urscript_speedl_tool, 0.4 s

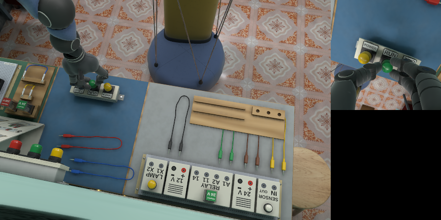R -283 858 426, 0 100 0, -99 0 -11, 15, tips 0 -19 177, 15 18 178, -15 19 178. Base. Camera 949, -2 94 34, 100 2 0

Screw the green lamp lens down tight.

speedl(in_tool([0.003, 0.003, 0.001, 0.00, 0.01, 1.82]), a=5)
rq_move(255)
set_thumb([0.000, 0.000, 0.000])
set_index([0.000, -0.003, -0.001])
set_middle([0.000, -0.003, -0.003])
set_base([0.000, 0.000, 0.000])
